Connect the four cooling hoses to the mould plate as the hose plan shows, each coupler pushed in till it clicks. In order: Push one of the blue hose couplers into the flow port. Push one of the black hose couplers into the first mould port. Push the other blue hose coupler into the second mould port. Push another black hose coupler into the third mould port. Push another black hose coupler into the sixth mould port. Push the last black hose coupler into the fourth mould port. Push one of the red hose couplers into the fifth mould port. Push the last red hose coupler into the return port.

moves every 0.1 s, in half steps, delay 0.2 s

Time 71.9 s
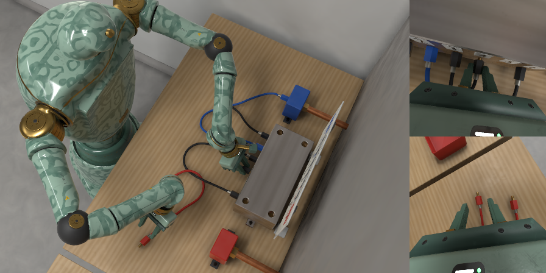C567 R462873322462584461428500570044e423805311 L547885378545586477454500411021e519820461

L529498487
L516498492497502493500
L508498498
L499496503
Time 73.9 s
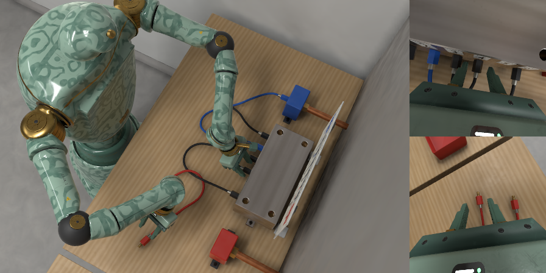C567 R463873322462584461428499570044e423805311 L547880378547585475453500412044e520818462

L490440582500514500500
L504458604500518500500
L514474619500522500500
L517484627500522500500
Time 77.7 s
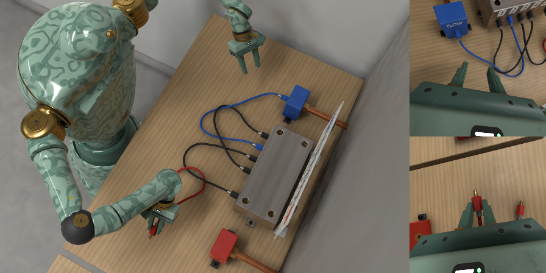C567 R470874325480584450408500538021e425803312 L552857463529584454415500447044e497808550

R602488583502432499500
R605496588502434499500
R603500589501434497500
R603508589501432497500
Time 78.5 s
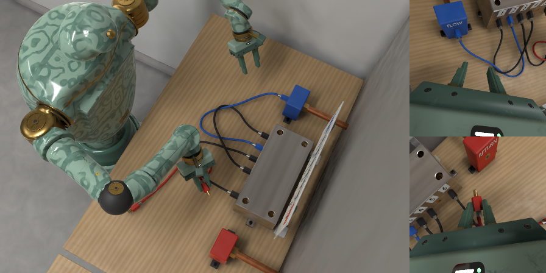C567 R512867359530584455418499442021e449800331 L552857463529584454415500447044e498808550

R556568536501458497500
R538552520501474497500
R521534508502488499500
R507518501502496499500
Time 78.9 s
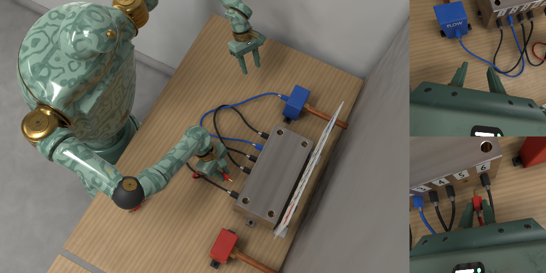C567 R528880371546584471448499415021e455812337 L552857463529584454415500447044e498808550

R502506499
hold
hold
hold
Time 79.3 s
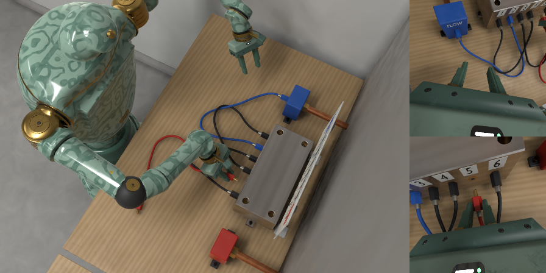C567 R531885372549584475453500412021e455816338 L552857463529584454415500447044e497808550

hold
R497500499
R497498499
hold
R498498501
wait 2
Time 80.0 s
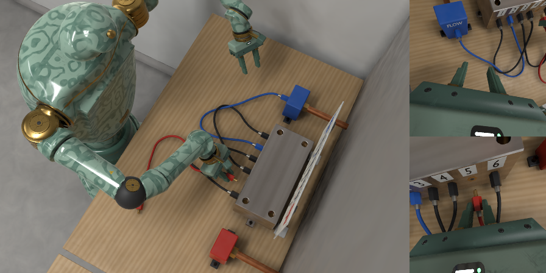C567 R531885372548584475453500412021e455816338 L552857463529584454415500447044e497808550

R513504494
R527506487
R531504486501500502500
R527500487
R520498491
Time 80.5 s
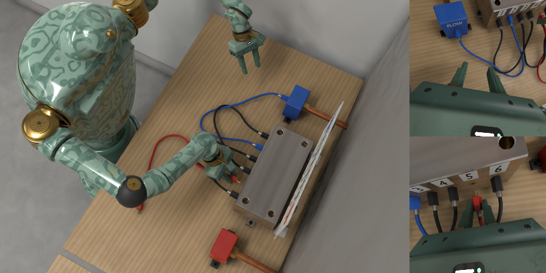C567 R535886370548584474453500412021e456817339 L552857463529584454415500447044e497808550

R514498491
R506500495499500498500
R503500496
hold
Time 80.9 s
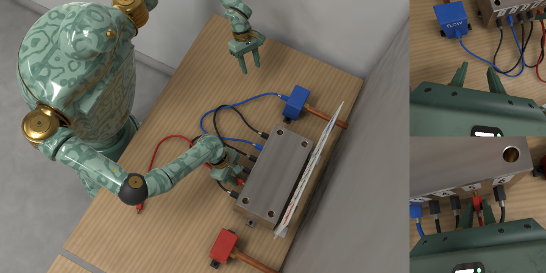C567 R539886368547584475453500412021e457818341 L552857463529584454415500447044e497808550

hold
R508500494
R515500491
R520500486
R524500485
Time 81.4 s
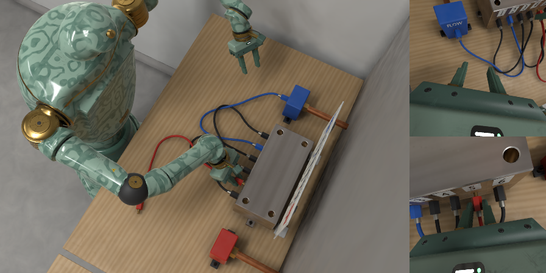C567 R539886368548584475453500412021e457818341 L552857463529584454415500447044e497808550

R527500483
R529500482
R526500484
R524500485
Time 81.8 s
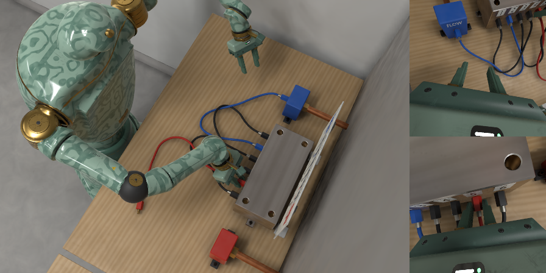C567 R541886367546585475452500412021e458819343 L551857463529584454415500447044e497808550

R516500488
R508500494
R499500498
R493500503
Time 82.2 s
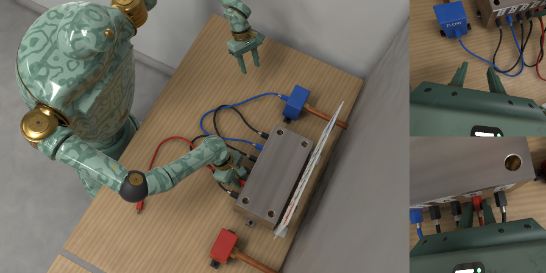C567 R541886367546585475452500412021e458819343 L551857463529584454415500447044e497808550

R491498504
hold
hold
R498498501
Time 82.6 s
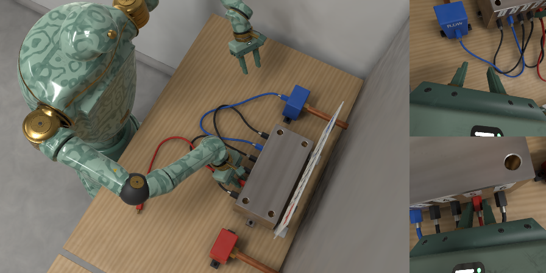C567 R541886367548584475453500412021e457818342 L552857463529584454415500447044e498808550

R505498497499500503523
hold
R504500498500500500500
hold
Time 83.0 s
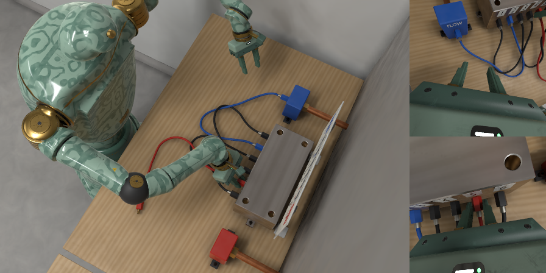C567 R541886367548584475453500412022e457819342 L552857463529584454415500447044e497808550

R496496500
R491484504
R484470508500502500500
R468448513500504500500e492454484
